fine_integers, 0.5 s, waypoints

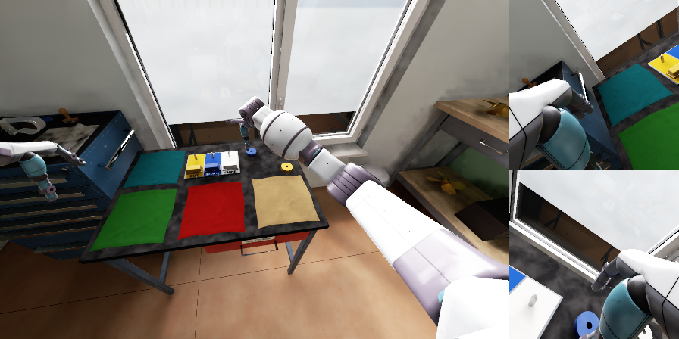R 943 -98 894, 0 0 -100, 100 -2 0, 79, tips 21 8 153, 30 108 155, 6 108 154. L 659 509 1031, 0 0 -100, -100 0 0, 119, tips 21 13 152, 30 -130 154, 6 -130 154. Base. Head -10 45. Camera 204 -14 1426, 70 -12 -71, -17 -99 0
94296,-9784,89442,-22440,-21983,33,7949,2124,808,15319,2964,10768,15475,567,10826,15440,65852,50853,103138,-22204,22213,11,11900,2138,1350,15194,2994,-12958,15361,580,-13009,15449,0,0,0,-1730,7868

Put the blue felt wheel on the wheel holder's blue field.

95058,-12262,85425,-22460,-21974,5,8000,2135,740,15314,2960,10791,15474,571,10847,15442,65859,50853,103118,-22206,22212,31,11900,2138,1349,15194,2994,-12958,15361,580,-13009,15449,-2,6,1,-1709,7855
